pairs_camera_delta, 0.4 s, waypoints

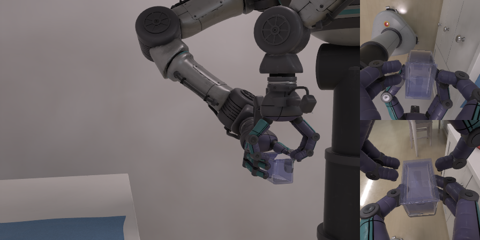R 133 66 559, 16 48 -86, -99 3 -17, 22, tips 0 -17 95, 8 16 96, -8 16 96. L 136 56 544, 2 99 11, -98 4 -18, 33, tips 0 23 84, 8 -22 85, -8 -22 85. Camera 294, -1 -99 -12

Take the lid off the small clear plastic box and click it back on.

R: grip=-15 thumb thumb_x=+0 thumb_y=+29 thumb_z=-17 index index_x=+0 index_y=-24 index_z=-12 middle middle_x=+0 middle_y=-24 middle_z=-11 | L: position x=+1 y=+1 z=+0 grip=-12 thumb thumb_x=+0 thumb_y=-7 thumb_z=+0 index index_x=+0 index_y=+7 index_z=+0 middle middle_x=+0 middle_y=+7 middle_z=+0
